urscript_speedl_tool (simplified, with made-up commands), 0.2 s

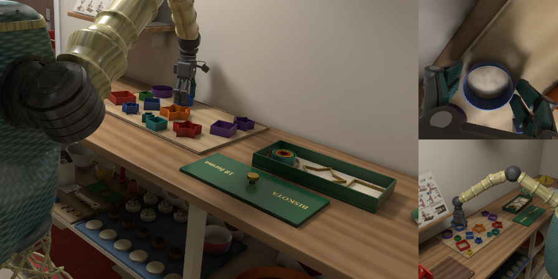R -51 500 1665, 0 100 0, -27 0 -96, 93. Base. Camera 533, 3 37 93, 100 -9 0

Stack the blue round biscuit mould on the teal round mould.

speedl(in_tool([0.000, 0.000, 0.000, 0.00, 0.00, 0.00]), a=5)
rq_move(44)
set_base([0.000, 0.000, 0.00])
